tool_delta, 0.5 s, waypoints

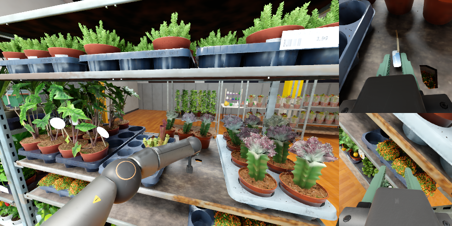R 307 415 244, -28 55 79, 86 -22 46, 40. L 87 378 625, -1 64 77, 100 0 1, 21. Camera 1501, 0 22 97, 100 0 0

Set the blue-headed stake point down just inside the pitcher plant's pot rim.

R500500500 L500500500500500500488
